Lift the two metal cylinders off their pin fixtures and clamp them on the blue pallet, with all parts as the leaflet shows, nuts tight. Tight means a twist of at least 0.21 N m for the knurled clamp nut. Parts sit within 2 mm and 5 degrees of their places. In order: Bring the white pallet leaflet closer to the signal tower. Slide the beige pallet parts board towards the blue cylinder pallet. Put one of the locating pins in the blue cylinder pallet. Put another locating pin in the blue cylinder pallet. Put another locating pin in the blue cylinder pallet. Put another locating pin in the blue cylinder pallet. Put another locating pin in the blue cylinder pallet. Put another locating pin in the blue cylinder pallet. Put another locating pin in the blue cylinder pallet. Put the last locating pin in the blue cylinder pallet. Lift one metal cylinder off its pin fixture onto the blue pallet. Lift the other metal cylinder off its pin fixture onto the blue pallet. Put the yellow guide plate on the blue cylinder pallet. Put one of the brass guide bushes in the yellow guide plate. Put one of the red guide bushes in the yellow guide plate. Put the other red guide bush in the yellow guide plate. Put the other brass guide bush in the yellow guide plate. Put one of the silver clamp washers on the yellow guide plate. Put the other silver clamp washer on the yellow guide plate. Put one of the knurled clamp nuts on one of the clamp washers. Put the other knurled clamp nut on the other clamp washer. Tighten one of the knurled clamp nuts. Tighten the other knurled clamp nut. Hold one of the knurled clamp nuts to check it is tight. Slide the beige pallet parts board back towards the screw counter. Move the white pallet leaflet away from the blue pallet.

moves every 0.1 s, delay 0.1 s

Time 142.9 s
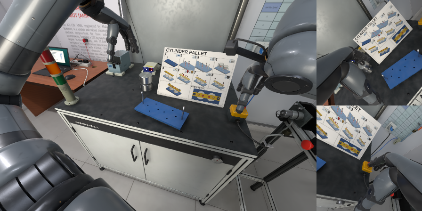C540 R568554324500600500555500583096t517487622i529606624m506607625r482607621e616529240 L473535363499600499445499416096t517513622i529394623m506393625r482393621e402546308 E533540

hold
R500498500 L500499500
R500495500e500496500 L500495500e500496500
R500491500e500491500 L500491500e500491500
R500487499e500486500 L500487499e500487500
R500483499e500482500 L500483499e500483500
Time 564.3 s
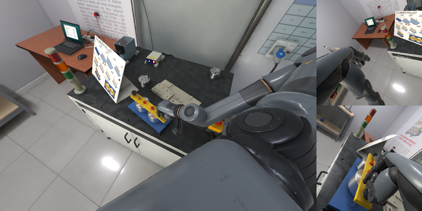C554 R507638336479596520430471565000t524544581i524548624m506544575r487540566e604545312 L372531270500600499547499412096t517513622i529394623m506393625r482393621e385543182 E472554

R494486508 L500500501
R490486517500501500500
R481488527e489501513
R474491536500502500500e481505521
R470494541500503500500e479507524
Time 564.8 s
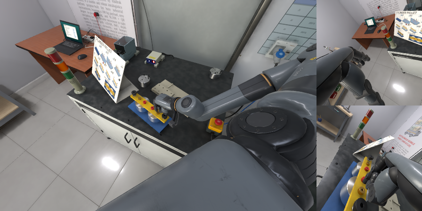C554 R502631343479596520431471566000t524544581i524548624m506544575r487540566e603543314 L372531270500600499547499412096t517513622i529394623m506393625r482393621e386543182 E472554

R470496542e476509523
R471496541501502500500e474509522
R471496541501503500500e473507522
R471497540501503500500e472507521
R472499538501502500500e473507519
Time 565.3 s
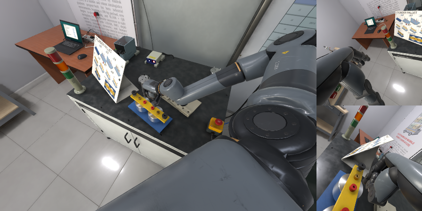C554 R487628365480596521434471569000t524544581i524548624m506544575r487540566e590546326 L372531270500600499547499412096t517513622i529394623m506393625r482393621e386543181 E472554

R476502533501502501500e475507515
R483505525
R491508515
R496508507500501500500
R499506502
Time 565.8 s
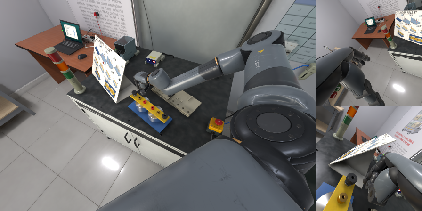C554 R476630380480595522436470571000t524544581i524548624m506544575r487540566e579550333 L372531270500600499547499412096t517513622i529394623m506393625r482393621e386543181 E472554

hold
hold
R500501499
R499506499
R498511496
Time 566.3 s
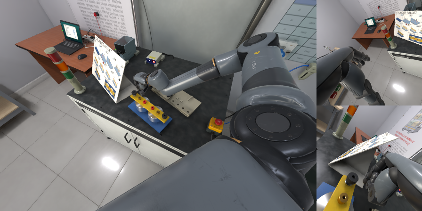C554 R475631381480595522437470571000t524544581i524548624m506544575r487540566e577551333 L372531270500600499547499412096t517513622i529394623m506393625r482393621e386543181 E472554

R496511486
R493508475
R484504477
R474502484
R474500504i500502501e478502508
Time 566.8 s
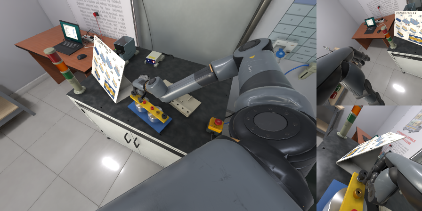C554 R471636373480595522437470571000t524544581i523545623m506544575r487540566e574556334 L372531270500600499547499412096t517513622i529394623m506393625r482393621e385543181 E472554

R479499519501500500500i500505502 L497502500
R496500527
R514501526i500504501 L501500503
R525500512 L504498502
R528499497 L504498500
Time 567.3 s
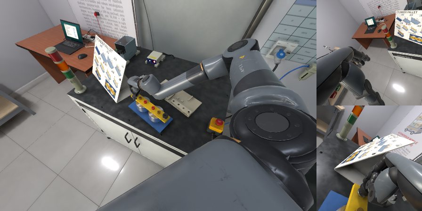C554 R467636380480595522436470571000t524544581i524550625m506544575r487540566e571556336 L372532270501600499547499412096t517513622i529394623m506393625r482393621e387543181 E472554

R518499482
R504499473e508497497
R486500476e493499503
R473500485i500501500
R473500504i500502501 L496501499
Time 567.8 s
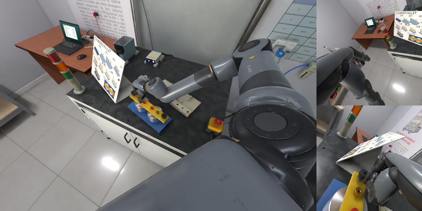C554 R473636374480595523437470571000t523544581i523547624m506544575r487540566e574556334 L372531270500600499547499412096t517513622i529394623m506393625r482393621e385543181 E472554

R479499519i500502501
R496500527i500502501
R513500526i500502501 L502500503
R525500512
R528499497 L504498500
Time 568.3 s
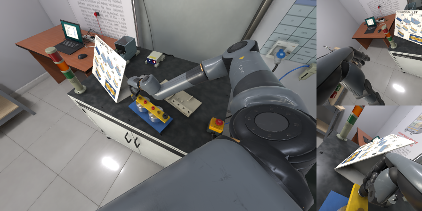C554 R467637380480595522436470571000t523544581i524549625m506544575r487540566e571557336 L372532270501600499547499412096t517513622i529394623m506393625r482393621e387543181 E472554

R518499482i500497499e514495495
R504500474i499493498
R486500476i499493498 L498501497
R472500482
R471498502i500499500
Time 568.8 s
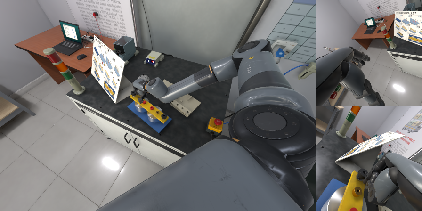C554 R472637374480595523437470571000t524544581i523545623m506544575r487540566e574556334 L372531270500600499547499412096t517513622i529394623m506393625r482393621e385543181 E472554

R478499518i500502501 L497501500
R497501526i500503501
R514501524i500501500e505495499 L503499504
R525500512
R529500498i500499500
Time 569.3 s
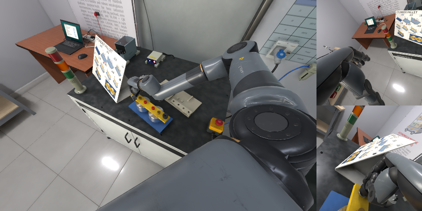C554 R466637380480595522436470571000t523544581i524548624m506544575r487540566e570557336 L372532270501600499547499412096t517513622i529394623m506393625r482393621e387543181 E472554

R520500481i500497499 L502499498
R505499472
R487499476i500497499
R473499485 L497501498
R472500502e478502508 L496501498
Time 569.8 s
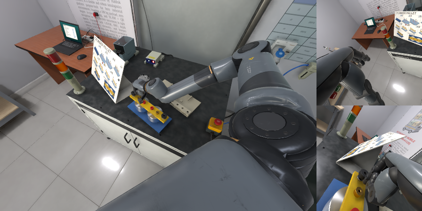C554 R472637374480595523437470571000t523543581i523545623m506544575r487540566e574557334 L372531270500600499547499412096t517513622i529394623m506393625r482393621e385543181 E472554

R478500518 L497501500
R496500527i500504502 L499501502
R514500525i500503501 L502500504
R528500513i500501500
R533500502
